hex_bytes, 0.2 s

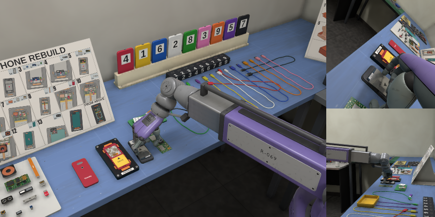R -28 837 804, -1 100 -1, -80 -2 -60, 34, tips 15 11 112, 15 84 112, 6 36 87, -9 32 78, -18 32 70. Base. Camera 851, 2 63 78, 100 -3 0

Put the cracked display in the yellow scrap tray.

7FD82D7D4800800800A21800800800800800800800800800800800800800800800800800800
